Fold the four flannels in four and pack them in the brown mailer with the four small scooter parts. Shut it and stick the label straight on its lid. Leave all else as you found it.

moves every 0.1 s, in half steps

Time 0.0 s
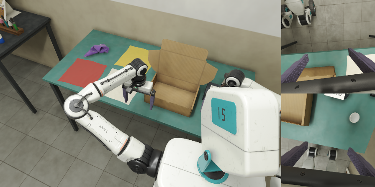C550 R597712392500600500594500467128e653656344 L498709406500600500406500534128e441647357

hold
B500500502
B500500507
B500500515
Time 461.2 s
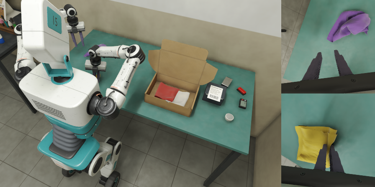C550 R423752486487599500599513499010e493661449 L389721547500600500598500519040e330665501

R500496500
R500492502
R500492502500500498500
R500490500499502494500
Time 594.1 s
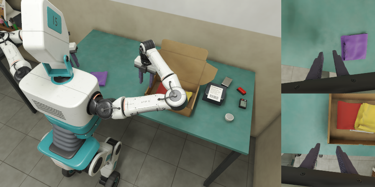C550 R508713445500600500587500451051e537659377 L389729499514599500599486501030e305669489

R481500512 L472478516497472503500
R473500516 L465474518497468503500
R471500520e492478527 L467476517497468503500
R466500521e489474530 L469476517497468503500
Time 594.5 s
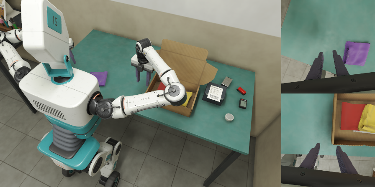C550 R503713448500600500587500451051e536656382 L382724503512599501597488523030e302668486

R464500522 L469476517497468503500
R459502527500496500500 L470478515499468504500
R451504532501490502500 L472480514499468504500
R442510537501488502500 L474482514497468503500
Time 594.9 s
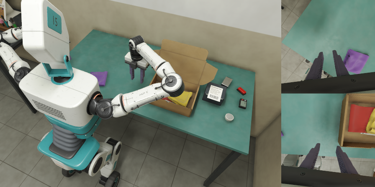C550 R494713454500600500589500454051e533651390 L376719506509600502588491546030e300668484

R434514542501488502500e477476562 L474482512497468503500
R429518547501488502500e469476569 L476484513497468503500
R424522550501488502500e466482574 L479484511497468503500
R422526551501488504500e463490578 L481486510499468504500
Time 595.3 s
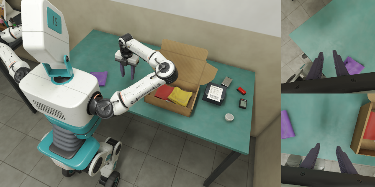C550 R478717464499600500593501462051e527646406 L371715509506600502575494566030e299667483

R422526551501488504500e459494577 L482486508499470504500
R422528551501488502500e455498576 L484490506497470503500
R422528549503490503500e452504573 L486492507497468503500
R427530546503490503500e454508565 L490492506497468503500
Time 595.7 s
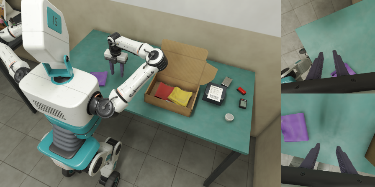C550 R461723475497600500596503471051e517645423 L367713511503600501557497582030e298667482

R434530544501488502500e455512559 L493492504497468503500
R443530540501488502500e459514552 L493496502497468503500
R451528534501488502500 L496498501499470504500
R458526529501490502500 L498498500500482502500
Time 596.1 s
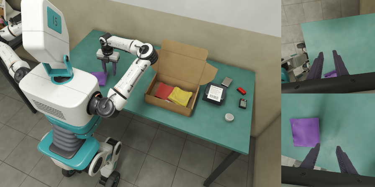C550 R448730484496600500598504479051e507648435 L366711511500600500535500594030e299665483

R463528524501492502500
R466528521501492502500
R468528521501494502497
R473530520501494502500
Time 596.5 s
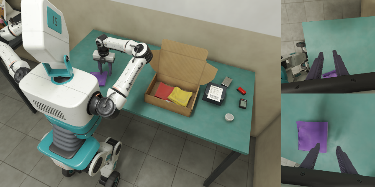C550 R440736489494600500599506485051e501653442 L366711511500600500533500594030e299665483

R477532517502494500500
R480532514502494500500
R483530510500494502500
R490518508500496500500
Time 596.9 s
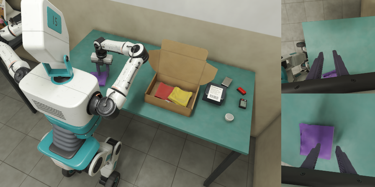C550 R436743492493600500599507489048e497657446 L366711511500600500533500594030e299665483

hold
hold
hold
hold
hold
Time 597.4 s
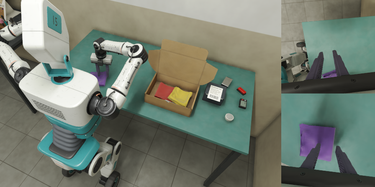C550 R435743492494600500599506490048e497658446 L366711511500600500533500594030e299665483

R500514500500498500500
R500528500e497508503
R498532500
R498526500500498500500 L500500500
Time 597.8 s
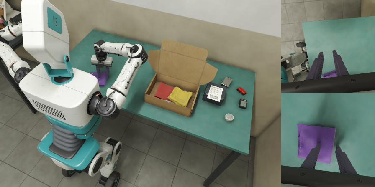C550 R435748492494600500599506491048e496659447 L366711511500600500533500594030e299666483

R498522500
R498518501
R500512502500498500500
R500508500
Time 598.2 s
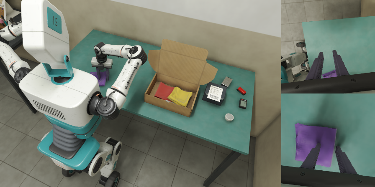C550 R435752492494600500600506492048e496662448 L366711511500600500533500594030e299666483

hold
hold
R500502500500500500495
hold
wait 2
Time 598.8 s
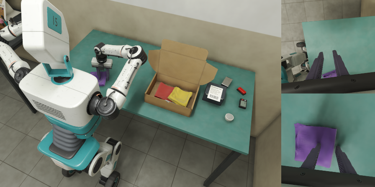C550 R435752492494600500600506493044e496662448 L366711511500600500533500594030e299666483

hold
hold
R500502500500500500495
R498502500
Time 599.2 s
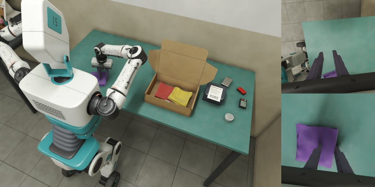C550 R435752492493600500600507493039e496662448 L366711511500600500533500594030e299666483

R496502499500500502492
R494502499
R494502501501500502496
R494502501
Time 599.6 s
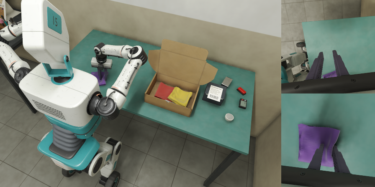C550 R434752492492600501599508493027e496662448 L366711511500600500533500594030e299666483

R494502501500500502495
R494502501499500504500
R494502501499500504495
R494502501501500504500
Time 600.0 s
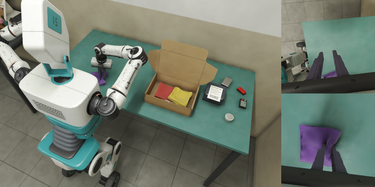C550 R433752492490599501599510493018e496663448 L366711511500600500533500594030e299666483

R494502501501500504494
R494502501
R494502501500500502496
R492502500
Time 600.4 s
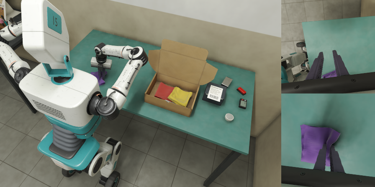C550 R431752493488599501599512493011e497663448 L366711511500600500533500594030e299666483

R494502501500500502494
R494500501500500502494
R494500501500500500495
R494502501500500500495
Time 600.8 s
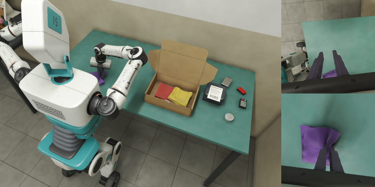C550 R430752493487599501599513493009e496664448 L366711511500600500533500594030e299666483

R496500499500500500495
R498500500
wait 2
R500498500
R500494500
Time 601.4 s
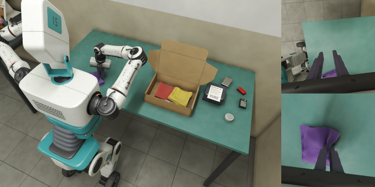C550 R430752493487599501599513493009e496664448 L366711511500600500533500594030e299666483

R500492500
R500492500501500496500
R500490500499500494500
R500488500499500494500
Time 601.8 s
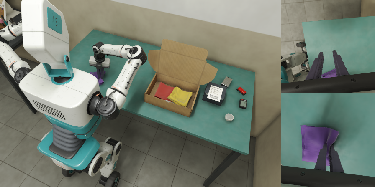C550 R430750492489599501599511493009e495662449 L366711511500600500533500594030e299666483

R500484502499502494500
R498482501499502494500
R496480501500502492500
R496478499500502492500
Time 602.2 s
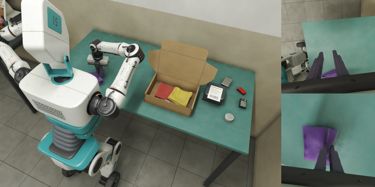C550 R429746493494600501599506491009e491659449 L366711511500600500533500594030e299666483

R494474499499502494500
R494472501499500494500
R494474501499500494500e477480501
R496484501499500496500e484484500
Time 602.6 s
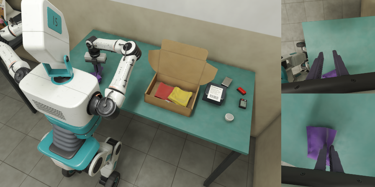C550 R428740493499600500600501491009e487655449 L366711511500600500533500594030e299666483

hold
hold
hold
hold
R500486500500502500500
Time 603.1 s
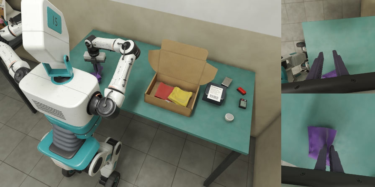C550 R428740493500600500600500491009e487654449 L366711511500600500533500594030e299665483

R502474499
R502468499500504500500
R500468498
R500468500
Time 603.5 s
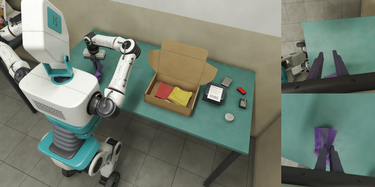C550 R428734492500600500599500488009e487652448 L366711511500600500533500594030e299665483

R502468499500502500500
R502468499500504500500
R502470499
R504470499500502500500
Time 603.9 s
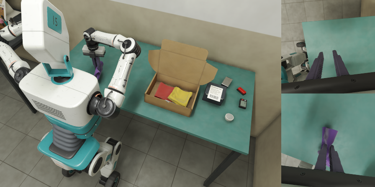C550 R428727492500600500599500487009e487649446 L366711511500600500533500594030e299665483

R506468499500504500500
R511468496
R516466494498504500500
R525464490499506498500
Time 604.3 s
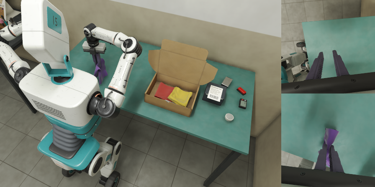C550 R431719491500600500599500484009e489646444 L366711511500600500533500594030e299665483

R536462488500506498500e525476473
R545462482500506500500e535476467
R552464481500506500500
R556466480498506500500
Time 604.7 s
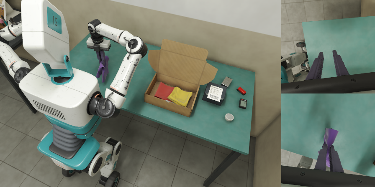C550 R440711488500600501598500479009e496641438 L366711511500600500533500594030e299666483

R557470479498504500500
R558474479500504500500
R558480479500506500500
R558484481498506500500e536494463
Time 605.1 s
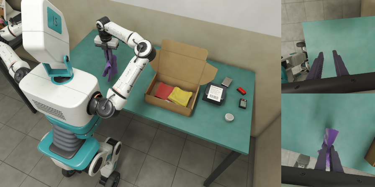C550 R453705484499600500597501475009e506640430 L366711511500600500533500594030e299666483

R559488483499506498500
R565490485500506498500
R571492486500506500500
R575492487498506500500
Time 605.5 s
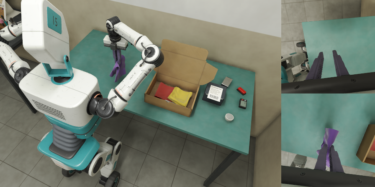C550 R467703480500600500596501471009e515641422 L366711511500600500533500594030e299666483

R577492488498506500500
R578492490500506498500e532506460
R581492488500506498500e528506459
R581492488500506498500e528510461
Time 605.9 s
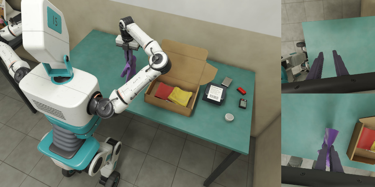C550 R484701478500600500594500467009e522643413 L366711511500600500533500594030e299665483

R579494488498506500500e525514465
R577496488498506500500e522514466
R576498485500506498500e522514468
R572498484500506498500e520512468
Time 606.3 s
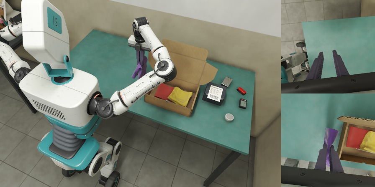C550 R501700475500600500593500463009e527647406 L366711511500600500533500594030e299666483

R568498481500506498500
R565500478
R564502474
R562506474498500500500
